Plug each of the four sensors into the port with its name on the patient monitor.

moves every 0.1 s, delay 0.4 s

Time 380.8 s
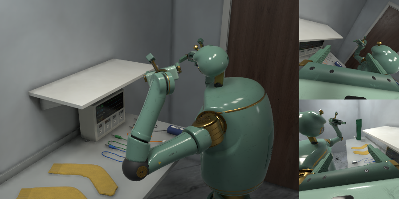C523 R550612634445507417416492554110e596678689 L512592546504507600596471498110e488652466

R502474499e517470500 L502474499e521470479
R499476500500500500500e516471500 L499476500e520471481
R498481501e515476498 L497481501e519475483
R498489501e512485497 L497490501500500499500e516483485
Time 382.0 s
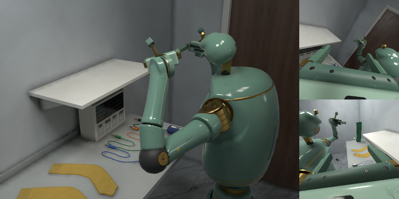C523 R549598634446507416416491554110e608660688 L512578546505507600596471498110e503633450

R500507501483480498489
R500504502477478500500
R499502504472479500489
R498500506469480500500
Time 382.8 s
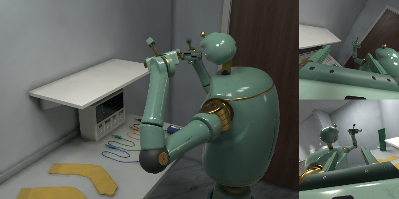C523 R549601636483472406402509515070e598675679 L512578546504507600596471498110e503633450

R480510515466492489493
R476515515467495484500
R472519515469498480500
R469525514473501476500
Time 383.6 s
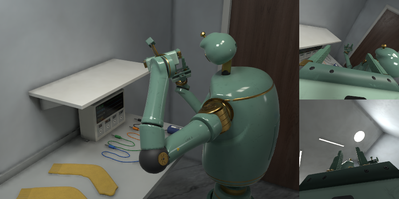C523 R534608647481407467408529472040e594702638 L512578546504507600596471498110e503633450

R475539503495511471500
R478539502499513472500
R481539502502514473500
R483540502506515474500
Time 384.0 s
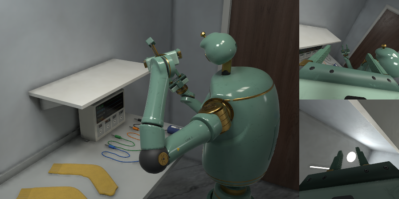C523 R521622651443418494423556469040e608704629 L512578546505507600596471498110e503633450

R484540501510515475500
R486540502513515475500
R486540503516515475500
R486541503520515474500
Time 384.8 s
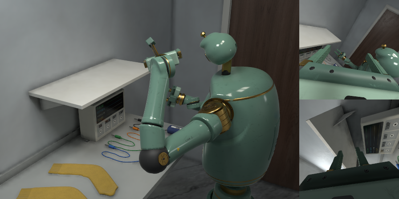C523 R506654652406472519472596504040e625694651 L512578546504507600596471498110e503633450

R481538500524504471500
R480535497523501471500
R479534495522498470500
R479531492520495469500
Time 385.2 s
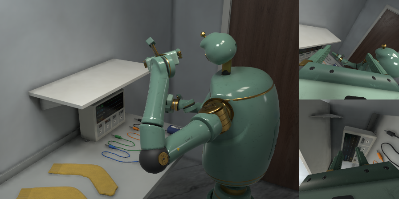C523 R498673654405503533518589542040e617690661 L512578546504507600596471498110e503633450

R480527490518494469500
R483522490515493470500
R487517491512492472500
R493513494508493476500
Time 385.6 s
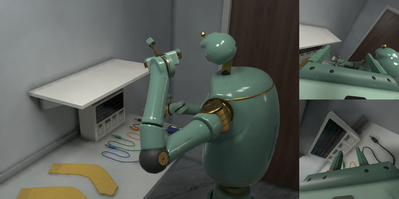C523 R490687652412526539546560565040e602690664 L512578546504507600596471498110e503633450

R498509497505495481500
R501506499503497486500
R502503500501498490500
R502502501500499494500
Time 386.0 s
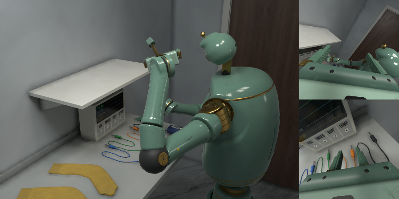C523 R483697649425552540556519581040e585689661 L512578546504507600596471498110e503633450

R501500502500500497500
R501500501
hold
hold
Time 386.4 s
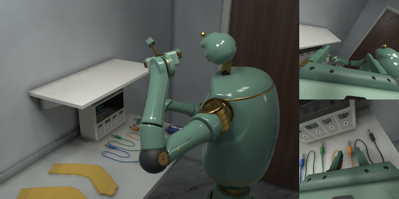C523 R482700648436566539553501585040e578688659 L512578546504507600596471498110e503633450

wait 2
R497503501498501498500
R493508503496502496496
R489515504495502494500
R488521505495502493488
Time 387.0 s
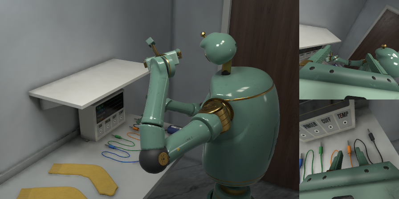C523 R482700648437567540553500585040e577688659 L512578546504507600596471498110e503633450

R490522505496502495500
R493521504498501498485
R496515503
R498510502
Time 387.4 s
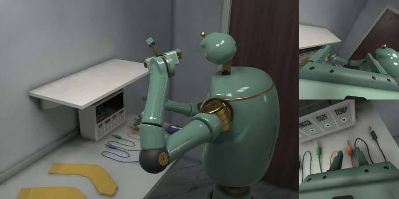C523 R480704649442572538555501583040e574688658 L512578546504507600596471498110e503633450

R500505501
hold
R500501501
hold
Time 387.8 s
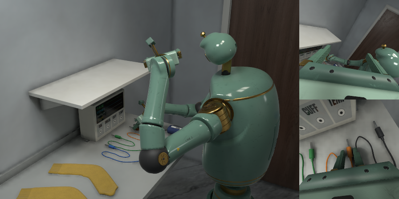C523 R476713651446576536557501582025e572687657 L512578546504507600596471498110e503633450

R501501500500500500475
hold
hold
hold
hold
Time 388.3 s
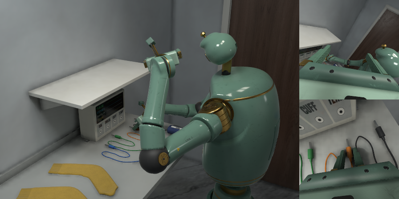C523 R476714651446576536557501582025e572687657 L512578546504507600596471498110e503633450

hold
R500492501
R498483503500499500500
R491476508500497500500
R485476514500496500500
R482482518500495500500
R483490517500495500500
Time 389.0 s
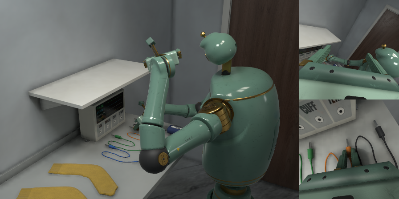C523 R476713651446576536557501582014e572687657 L512578546504507600596471498110e503633450

R487495512499496501500
R491497508
R495498504500499501500
R498499502
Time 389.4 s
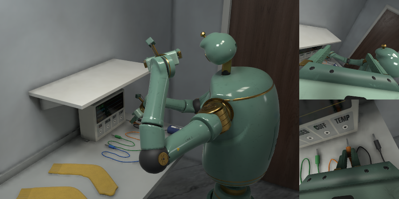C523 R470704656444576533552501585014e568682660 L512578546504507600596471498110e503633450

hold
hold
hold
hold
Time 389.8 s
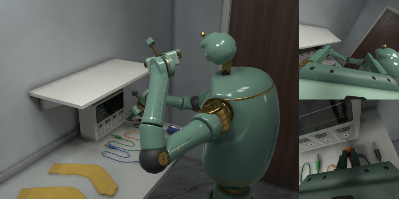C523 R466703660442576531549502587014e566679662 L512578546504507600596471498110e503633450

hold
R500500501
R498500502
R496500502500499500500
R495500502
R495500503
R496500503
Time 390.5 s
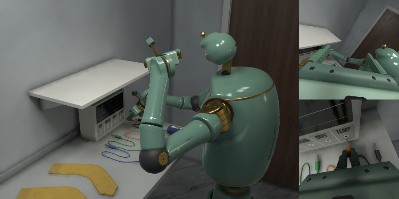C523 R466703660442576531549502587014e566679662 L512578546504507600596471498110e503633450

R496500502
R496499502
R495500503
R495500503
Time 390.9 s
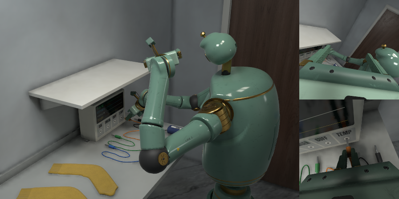C523 R463703662442576530548501588014e564678662 L512578546504507600596471498110e503633450

R496499503
R495499503
R494500503
R494500504
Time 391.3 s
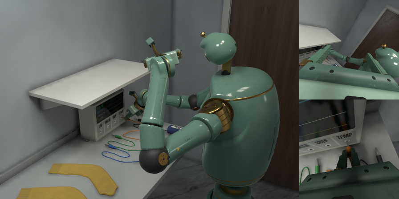C523 R461703663442576530548501588014e563677662 L512578546504507600596471498110e503633450

R495500503
R494499504
R493500505
R492500505
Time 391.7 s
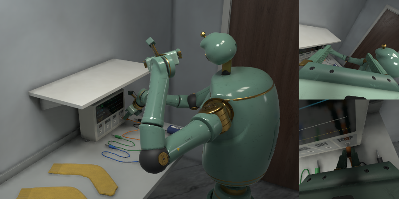C523 R460703664442576530548501588014e561676662 L512578546504507600596471498110e503633450

R491500505
R492500505
R494500504
R495500503
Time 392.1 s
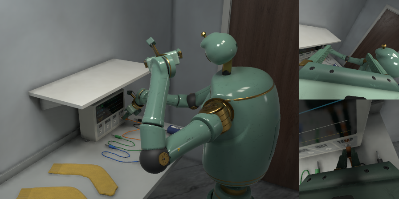C523 R458703664443576530548501588014e560675662 L513578546504507600596471498110e503633450

R496500503
R498500502
R500500501
R502500500
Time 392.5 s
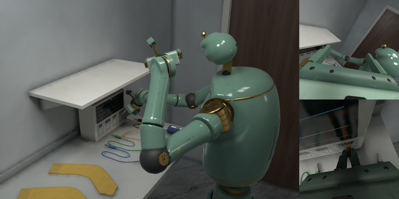C523 R457703665443576530548501588014e559674661 L513578546504507600596471498110e503633450

R502500499
hold
hold
R501499500
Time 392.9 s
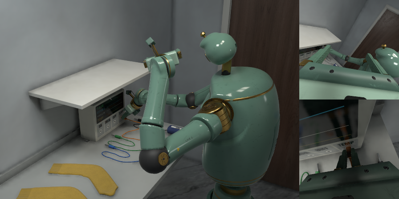C523 R457703665442576530548501588014e559675661 L512578546504507600596471498110e503633450

hold
hold
hold
R501499500
hold
hold
hold
R501499500500500500526
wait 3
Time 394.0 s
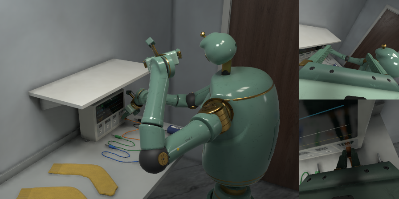C523 R457703665442576530548502588014e559675662 L512578546504507600596471498110e503633450

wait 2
R505493497
R511486495
R521481499
R530481505
